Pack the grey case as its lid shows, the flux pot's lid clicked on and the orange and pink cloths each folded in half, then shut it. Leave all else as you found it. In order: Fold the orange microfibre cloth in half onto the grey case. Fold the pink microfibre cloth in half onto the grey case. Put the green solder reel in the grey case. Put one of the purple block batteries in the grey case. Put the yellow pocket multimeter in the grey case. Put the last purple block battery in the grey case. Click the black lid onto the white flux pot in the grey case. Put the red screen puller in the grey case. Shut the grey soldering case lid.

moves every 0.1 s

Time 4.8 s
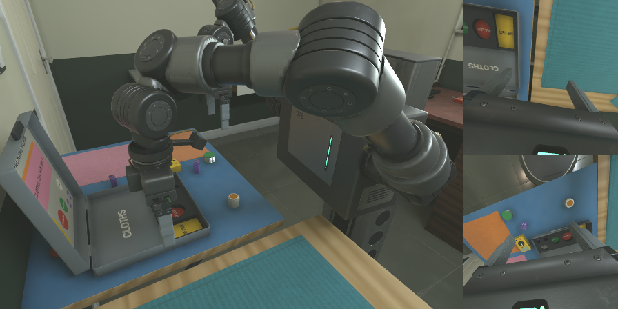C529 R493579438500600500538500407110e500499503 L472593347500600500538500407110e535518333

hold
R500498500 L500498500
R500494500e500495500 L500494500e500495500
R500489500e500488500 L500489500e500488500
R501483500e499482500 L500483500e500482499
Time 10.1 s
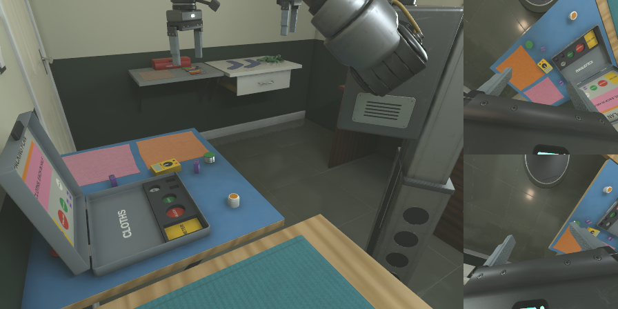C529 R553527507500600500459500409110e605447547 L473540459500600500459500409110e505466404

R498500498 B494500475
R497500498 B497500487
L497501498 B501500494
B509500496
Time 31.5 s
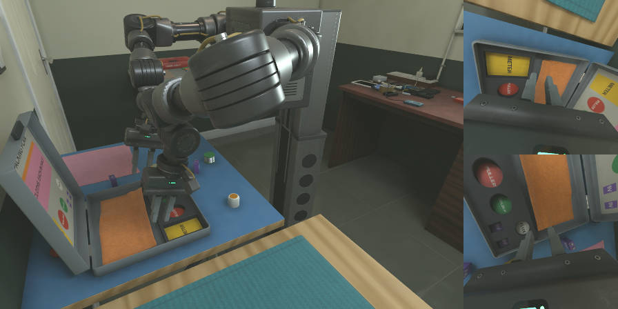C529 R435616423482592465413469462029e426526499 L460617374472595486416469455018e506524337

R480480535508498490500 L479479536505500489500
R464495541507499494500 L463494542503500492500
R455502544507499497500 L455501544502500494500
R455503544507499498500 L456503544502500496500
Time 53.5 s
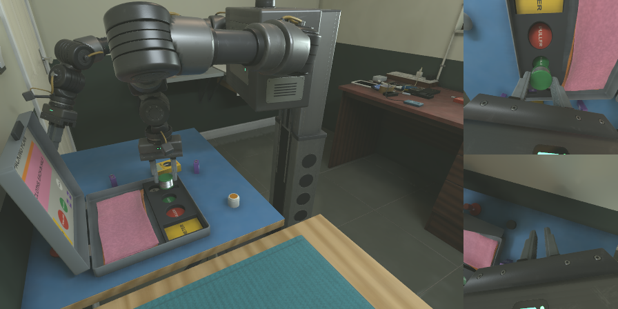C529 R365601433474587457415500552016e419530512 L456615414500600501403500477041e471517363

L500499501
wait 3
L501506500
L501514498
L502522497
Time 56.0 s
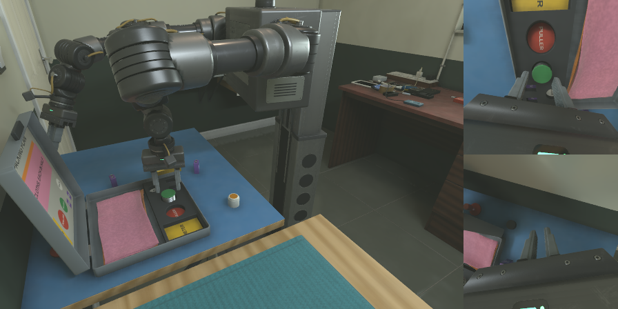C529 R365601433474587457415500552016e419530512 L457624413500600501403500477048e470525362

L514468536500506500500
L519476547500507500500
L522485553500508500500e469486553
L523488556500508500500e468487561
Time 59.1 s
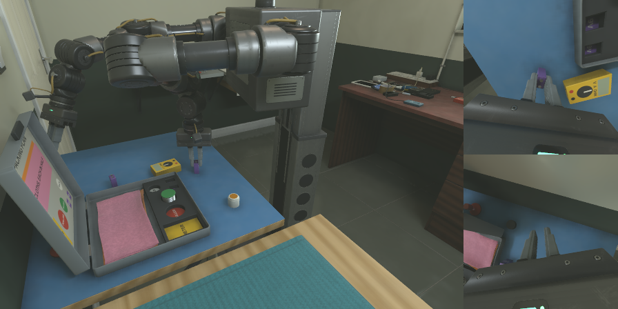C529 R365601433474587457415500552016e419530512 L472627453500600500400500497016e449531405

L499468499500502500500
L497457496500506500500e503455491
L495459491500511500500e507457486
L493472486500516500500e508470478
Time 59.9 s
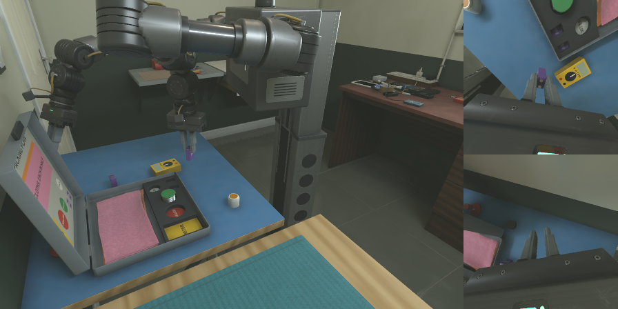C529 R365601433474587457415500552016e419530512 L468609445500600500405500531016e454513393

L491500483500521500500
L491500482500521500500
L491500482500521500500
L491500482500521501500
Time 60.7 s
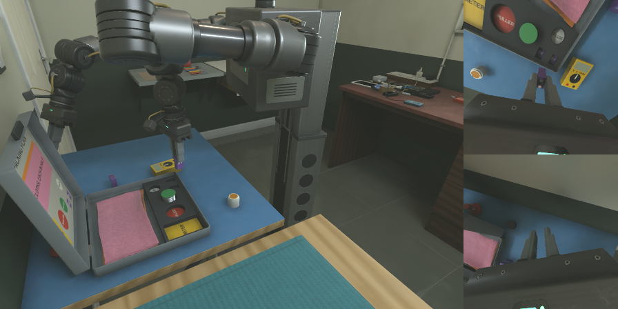C529 R365601433474587457415500552016e419530512 L462609431500600500436500577016e461514377

L492505485500519500500
L495509490500512500500
L498509494500506501500
L499505499
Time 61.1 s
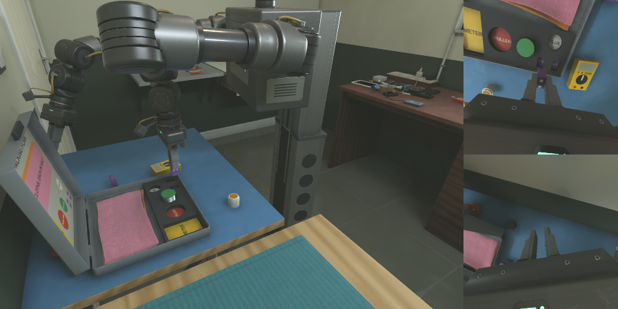C529 R365601433474587457415500552016e419530512 L460612427500600500452500588016e463517373

L500501500500501500500
hold
L500500500
hold
hold
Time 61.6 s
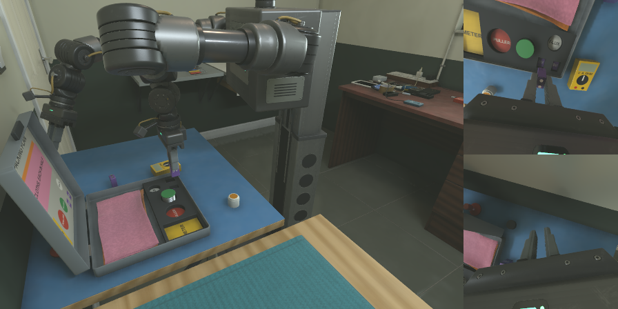C529 R365601433474587457415500552016e419530512 L459613427500600500452500588016e463517372

L498506499
L496513498
L495521496
L495524496
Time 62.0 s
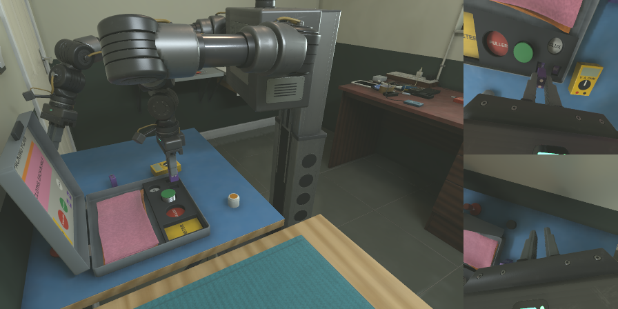C529 R365601433474587457415500552016e419530512 L458618426500600500453500588016e463521372

L497523497
L499519499
L500514500
L500510500
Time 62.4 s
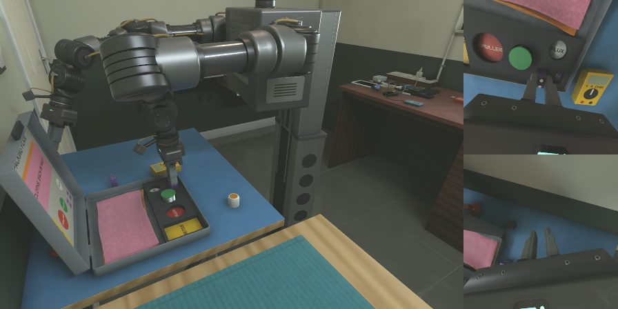C529 R365601433474587457415500552016e419530512 L458625425500600500453500588016e463528372

L500505500
hold
hold
L500500500500500500510
hold
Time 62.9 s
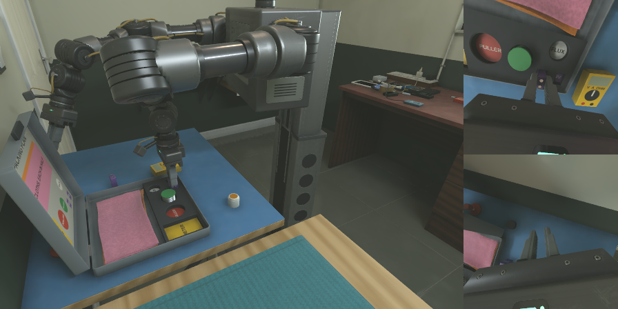C529 R365601433474587457415500552016e419530512 L457626425500600500453500588018e463529372

hold
hold
L500494501
L500483500
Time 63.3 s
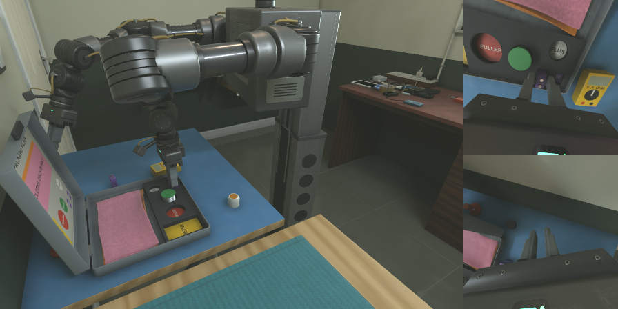C529 R365601433474587457415500552016e419530512 L457625425500600500452500588026e463529372

L497472507500500500540
L493466518500498500540
L487472534500496500534
L481484547500495500500
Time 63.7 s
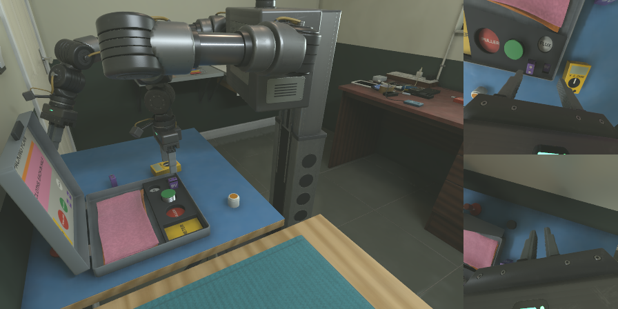C529 R365601433474587457415500552016e419530512 L454614433500600500450500586074e460520377

L477496555500494500500e475496555
L476501557500493500500
L481505547500494500500
L489510530
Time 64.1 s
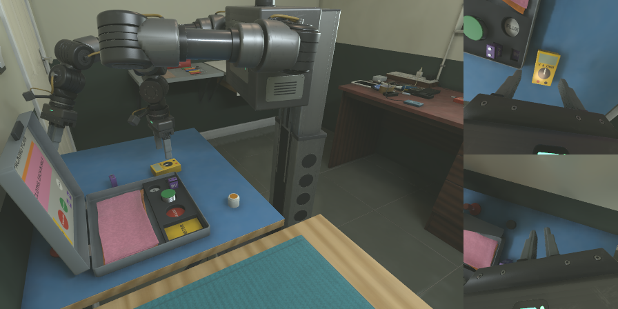C529 R365601433474587457415500552016e419529512 L446614452500600500443500583074e451520397

L496510512
L499506502
hold
hold
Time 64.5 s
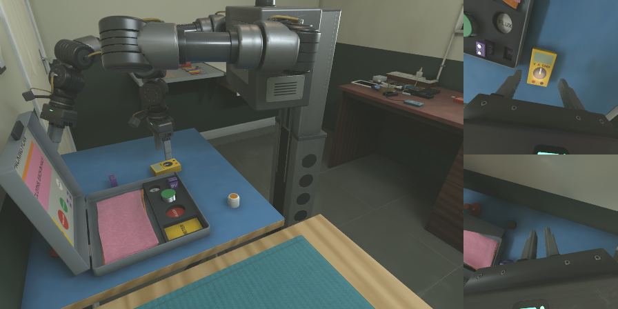C529 R365601433474587457415500552016e419529512 L445617454500600500443500582074e450522400

hold
L500509500
L500518499
L500528499
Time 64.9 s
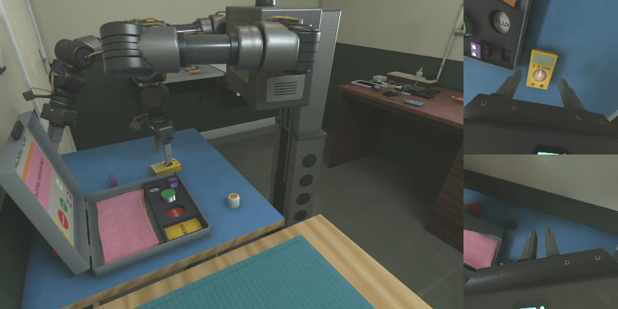C529 R365601433474587457415500552016e419529512 L445620454500600500443500582074e450525400

L499530499
L500525499
L500516500
L500507500
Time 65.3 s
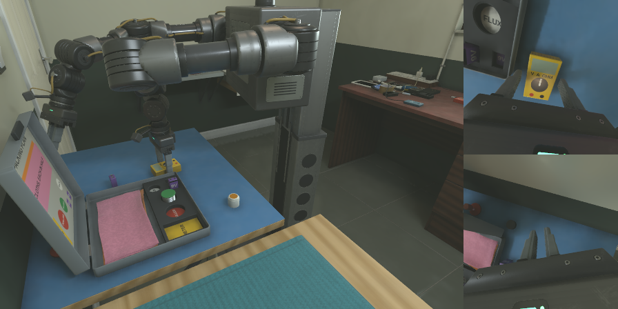C529 R365601433474587457415500552016e419529512 L444630454500600500443500582074e450532401

hold
hold
hold
L500500500500499500460
L500500500500499500460
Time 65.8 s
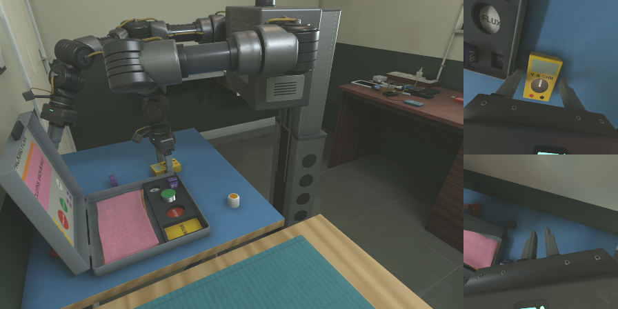C529 R365601433474587457415500552016e419529512 L444630454500600500443500582071e450533401

L500500500500500500460
L500499500500500500460
L500499500500500500490
L500499500500500500490
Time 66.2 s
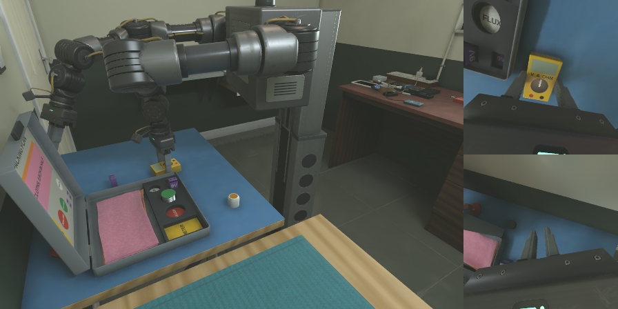C529 R365601433474587457415500552016e419529512 L444630454500600500442500582055e450533401

L501494500500500500490
L501483500
L501467497
L503453492500501500500e504462488
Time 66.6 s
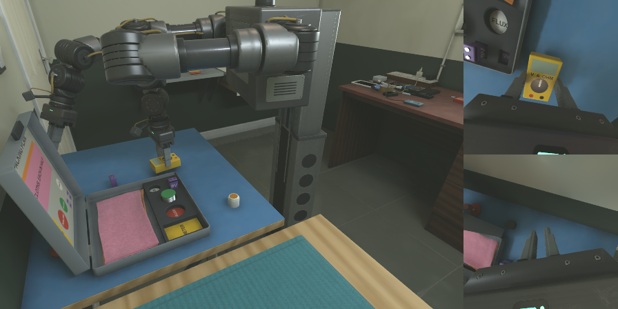C529 R365601433474587457415500552016e419529512 L445622453500600500442500582055e450529399

L509456479e509462476
L516471462500502500500e515474461
L521488448500502499500e520488449
L523497441500503499500e525494444
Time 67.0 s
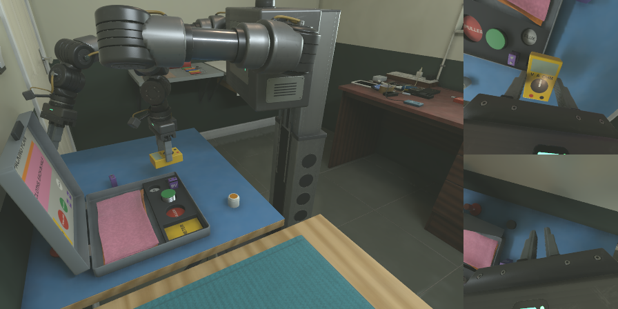C529 R365600434474587457415500552016e419529512 L450612442500600500444499583055e456518386

L524501441500503499500
L524501441500503500500
L523499443500503500500
L523499442499503500500
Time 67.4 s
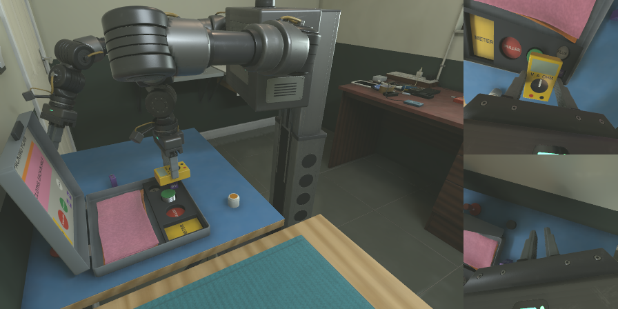C529 R365601433474587457415500552016e419530512 L460612416500600501448499585055e469518365

L524500441499503500500
L523500442e553500452
L523501443500502500500e558499455
L523501443500503500500
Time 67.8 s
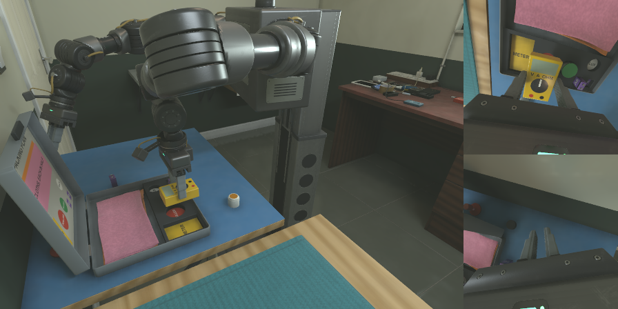C529 R365601433474587457415500552016e419530512 L469612394500600501451499587055e490518346

L520504453
L513509470
L505510487499501499500
hold
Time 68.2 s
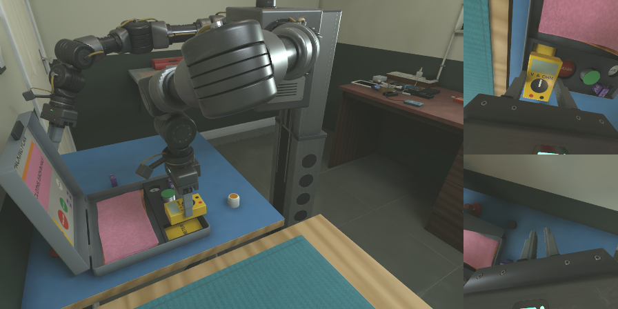C529 R365601433474587457415500552016e419530512 L474616383500600500453500588055e504521338

hold
hold
hold
hold
